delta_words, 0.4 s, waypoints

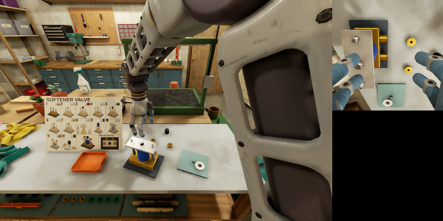R -104 365 433, 2 100 0, 29 -1 96, 80, tips 18 -48 147, 18 48 147, -18 48 147, -18 -48 147. Camera 551, 0 54 84, 100 0 0

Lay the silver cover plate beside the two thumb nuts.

R left 4 down 20 near 59 cw 2 tipleft 1 open 1t500499500i500501500m500501500r500499500
